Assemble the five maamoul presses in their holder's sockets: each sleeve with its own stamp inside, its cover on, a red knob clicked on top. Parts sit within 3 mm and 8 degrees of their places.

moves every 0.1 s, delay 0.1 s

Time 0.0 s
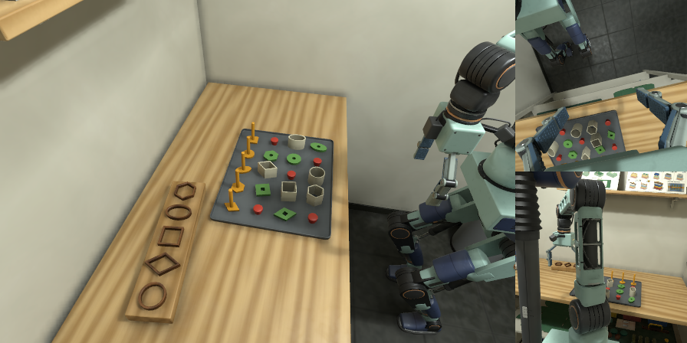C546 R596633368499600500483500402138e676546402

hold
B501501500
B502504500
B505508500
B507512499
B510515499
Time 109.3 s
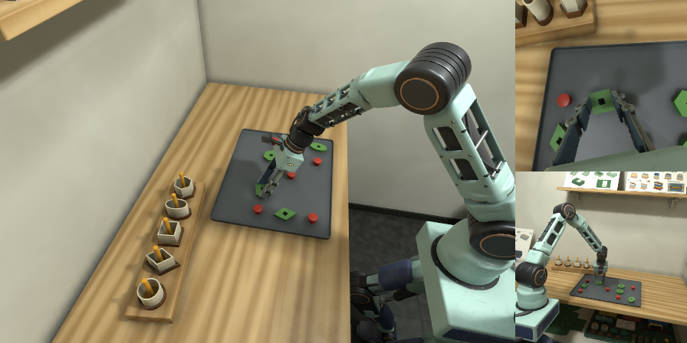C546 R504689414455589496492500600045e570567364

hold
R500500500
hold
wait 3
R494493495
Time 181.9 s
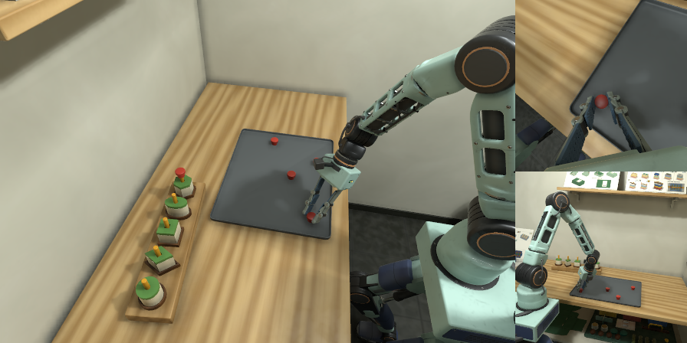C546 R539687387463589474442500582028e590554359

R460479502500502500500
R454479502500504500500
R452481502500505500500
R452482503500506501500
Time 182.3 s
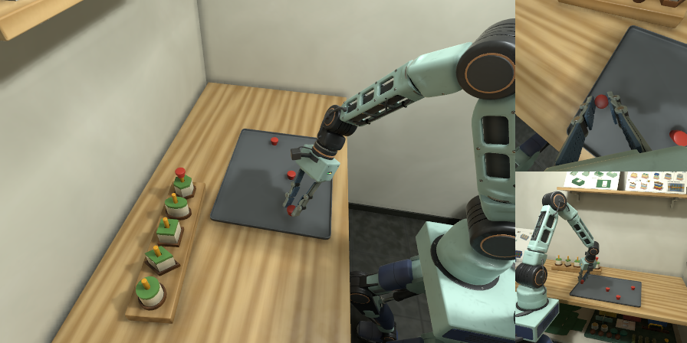C546 R522678386463590476446500584028e588554355

R452483503500507501500
R451483503500508501500
R451484502501508501500
R450484502501508501500
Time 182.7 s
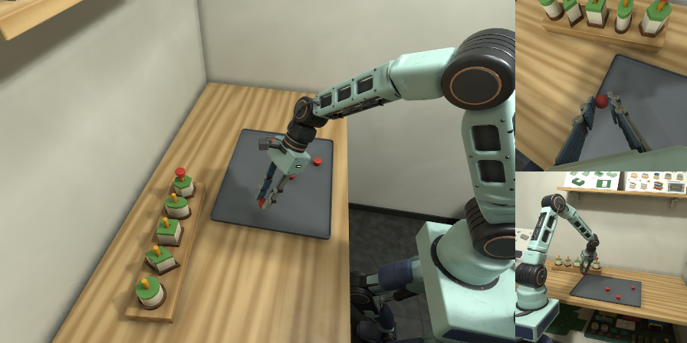C546 R501671387461590479454501589028e581557352

R449484503500508501500
R451484503500508501500
R450484503500508501500
R450484502501508501500
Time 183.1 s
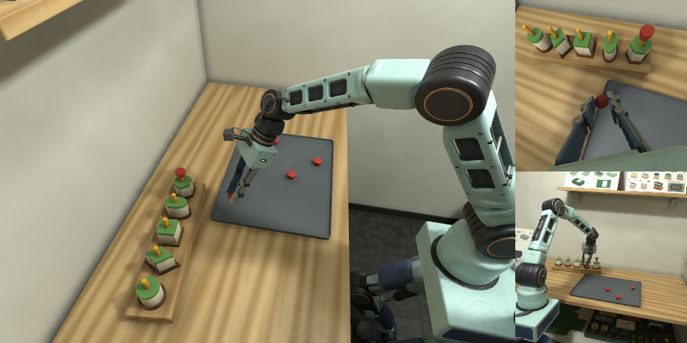C546 R479664387458590484465501594028e572562350

R450484502501508501500
R452485503501507501500
R455486503500505501500
R465489502500504501500
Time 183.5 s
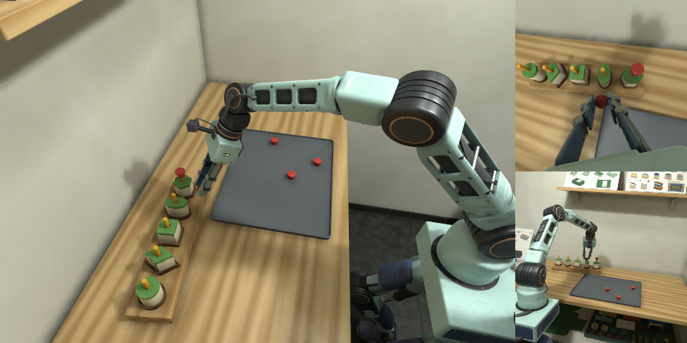C546 R458657386457590489475500597028e560571348

R476492502
R487495501500501502500
R493497501500501501500
hold
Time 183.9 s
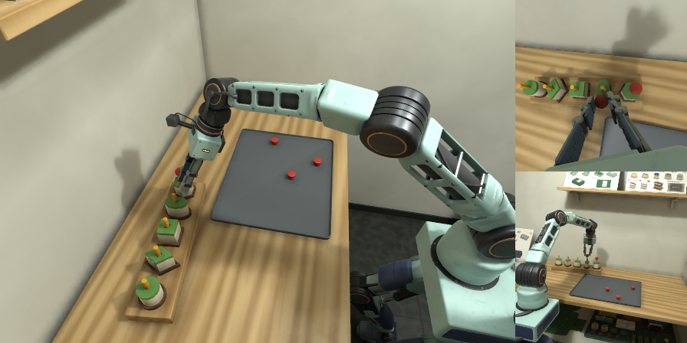C546 R449654387456589490478500598028e554578349

hold
R500500500
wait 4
R492502500
R484504500
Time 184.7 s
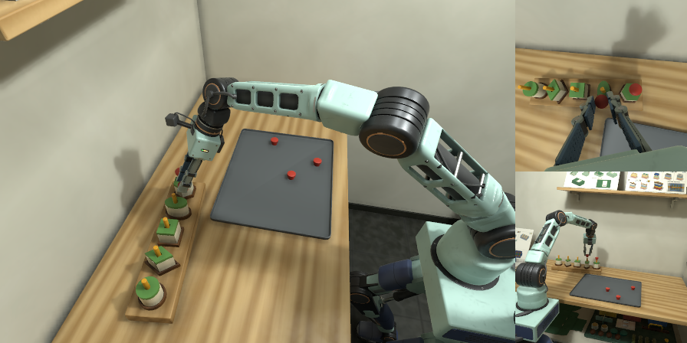C546 R448654387456589490479500598028e554579349

R481507500
R483508499
R489508500
R494509500
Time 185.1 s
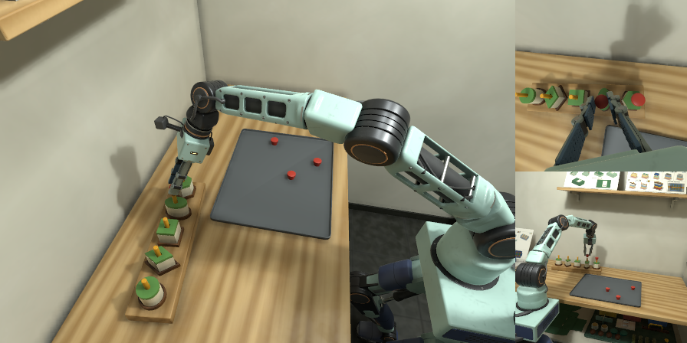C546 R441656386457590490479500598028e549586351

R498509500
R500509500
R501508500
R500507500
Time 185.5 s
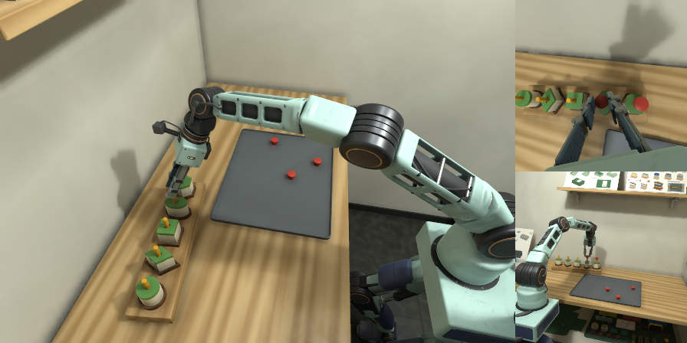C546 R440660386456589490479500598028e547588351

R500504500
hold
hold
R500508500
R500512500
